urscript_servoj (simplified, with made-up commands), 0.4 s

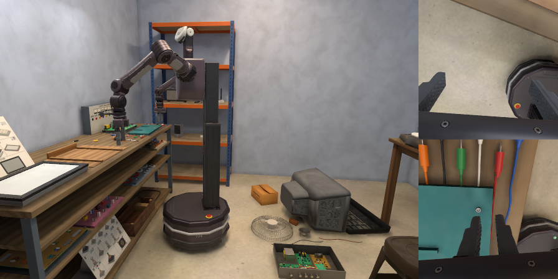R joints 44 90 -78 66 -58 13 -15, 295 -675 830, 0 0 -100, -100 9 0, 18. L joints -49 122 13 95 -48 16 119, 439 456 896, 0 0 -100, 0 -100 0, 110. Torso joints 763. Base. Camera 142 1872 1223, -12 -97 -23, -99 12 1
right: servoj([0.7691, 1.5721, -1.3556, 1.1561, -1.0207, 0.2252, -0.2653])
right: rq_move(213)
left: servoj([-0.8565, 2.1213, 0.2334, 1.6659, -0.8453, 0.2877, 2.0812])
left: rq_move(0)
set_torso([0.763])
set_base([0.000, 0.000, 0.0000])

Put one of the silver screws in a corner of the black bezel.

right: servoj([0.7807, 1.5409, -1.3412, 1.1162, -1.0480, 0.2156, -0.3880])
set_base([0.000, 0.000, 0.0001])
